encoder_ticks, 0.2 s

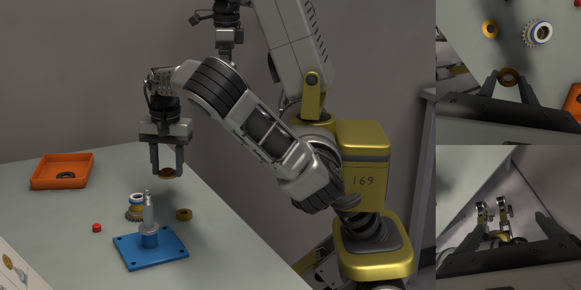R joints 1 136 47 109 -29 104 -132, 250 -220 230, 0 0 -100, 0 -100 0, 110. L joints 141 20 -119 105 135 -75 148, 367 57 73, 1 0 -100, 99 -12 1, 45. Torso joints 222. Base. Camera 159 1212 607, 7 -92 -38, -100 -8 -1
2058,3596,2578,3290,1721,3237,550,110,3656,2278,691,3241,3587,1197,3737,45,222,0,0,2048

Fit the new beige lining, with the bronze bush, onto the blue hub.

2059,3596,2578,3290,1721,3237,550,110,3686,2349,683,3251,3589,1144,3695,35,221,0,0,2048
